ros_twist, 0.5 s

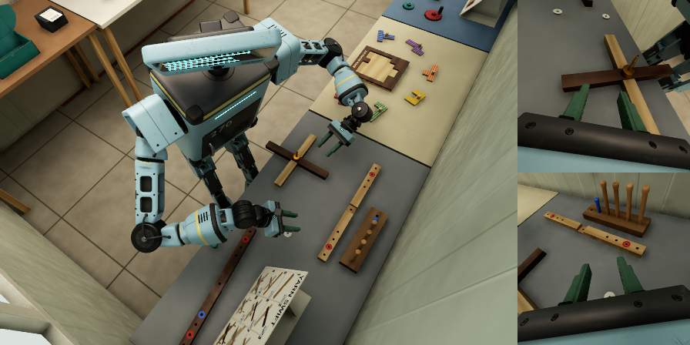R 489 -52 140, 47 67 -57, 82 -57 1, 42. L 322 284 77, -12 -81 -58, -99 15 0, 46. Base. Camera 764 -405 1240, -40 31 -86, 66 75 -4

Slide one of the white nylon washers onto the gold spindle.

right_twist: {linear: {x: -0.065, y: -0.089, z: -0.112}, angular: {x: 0.00, y: -0.01, z: 0.27}}
right_gripper: {position: 0.042}
left_twist: {linear: {x: 0.223, y: 0.050, z: 0.006}, angular: {x: 0.08, y: -0.01, z: 0.39}}
left_gripper: {position: 0.046}
cmd_vel: {linear: {x: 0.000, y: 0.000}, angular: {z: 0.000}}
